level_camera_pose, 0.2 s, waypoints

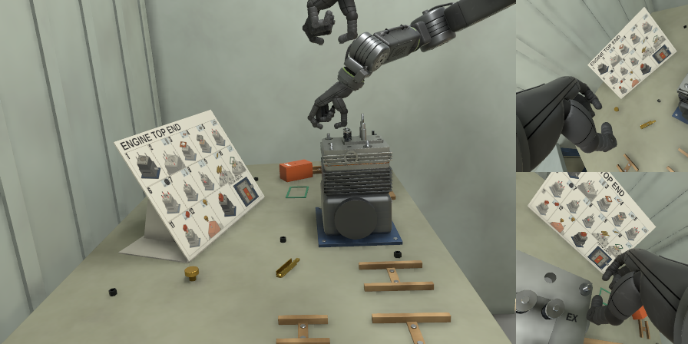R 155 218 1088, 0 100 0, -93 0 37, 15, tips 14 20 90, 14 59 92, 5 36 62, -8 34 55, -18 33 50. L 122 16 791, 0 100 1, 90 0 -43, 14, tips 14 -21 91, 14 -58 91, 5 -37 63, -8 -33 56, -18 -33 50. Base. Camera 1184, -2 27 96, 100 8 0
R539554522500600500407500537015t500500500i500500500m500500500r500500500l500500500 L530504448500600501590500457014t500500500i500500500m500500500r500500500l500500500 B500500500

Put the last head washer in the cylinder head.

R544551536500600500412500548015m500501499 L530504448500600500590500457014m500500499l500500499
